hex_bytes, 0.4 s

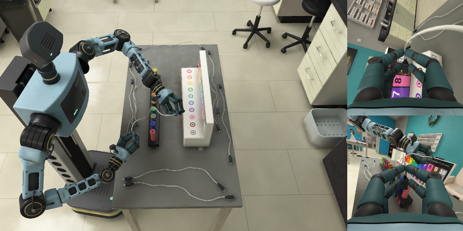R -193 1126 682, 48 -13 87, 83 -26 -50, 0, tips 19 -7 129, 19 8 129, -19 12 131, -19 -13 131. L 21 1093 798, 64 29 -72, -52 85 -12, 0, tips 19 7 129, 19 -9 129, -19 -12 131, -19 13 131. Base. Camera 1306, 0 82 58, 100 0 0

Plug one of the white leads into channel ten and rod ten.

84C7419546A68629EBFFF80080080080080080080080080080080080070C7C18566CD776488FFF800800800800800800800800800800800800800800800
